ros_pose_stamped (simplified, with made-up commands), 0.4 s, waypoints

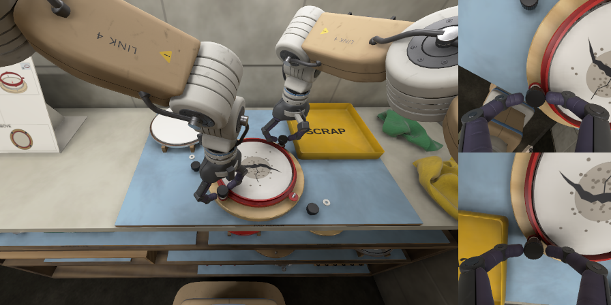R 521 -159 67, 0 0 -100, -10 99 0, 30, tips 0 -24 130, 0 23 130. L 344 16 68, 0 1 -100, 58 -82 -1, 30, tips 0 24 130, 0 -23 131. Base. Head 0 49. Camera 108 -1 489, 66 0 -75, 0 -100 0
right_pose: {position: {x: 0.5211, y: -0.1591, z: 0.0673}, orientation: {x: -0.051, y: 0.999, z: 0.000, w: 0.001}}
right_gripper: {position: 0.0300}
right_thumb: {thumb_x: 0.0000, thumb_y: -0.0237, thumb_z: 0.1297}
right_index: {index_x: 0.0000, index_y: 0.0229, index_z: 0.1305}
left_pose: {position: {x: 0.3441, y: 0.0160, z: 0.0677}, orientation: {x: -0.953, y: -0.304, z: 0.001, w: 0.003}}
left_gripper: {position: 0.0298}
left_thumb: {thumb_x: 0.0000, thumb_y: 0.0236, thumb_z: 0.1298}
left_index: {index_x: 0.0000, index_y: -0.0229, index_z: 0.1306}
base: {forward: 0.0000, left: 0.0000, turn_left: 0.000}
head: {pan: 0.001, tilt: 0.850}

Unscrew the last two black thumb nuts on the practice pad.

right_pose: {position: {x: 0.5217, y: -0.1596, z: 0.0671}, orientation: {x: 0.416, y: 0.909, z: 0.000, w: 0.000}}
right_thumb: {thumb_x: 0.0000, thumb_y: -0.0242, thumb_z: 0.1296}
right_index: {index_x: 0.0000, index_y: 0.0226, index_z: 0.1303}
left_pose: {position: {x: 0.3446, y: 0.0154, z: 0.0675}, orientation: {x: -0.986, y: 0.166, z: -0.002, w: 0.001}}
left_thumb: {thumb_x: 0.0000, thumb_y: 0.0241, thumb_z: 0.1296}
left_index: {index_x: 0.0000, index_y: -0.0230, index_z: 0.1305}
base: {forward: 0.0000, left: 0.0002, turn_left: 0.000}
head: {pan: 0.003, tilt: 0.851}
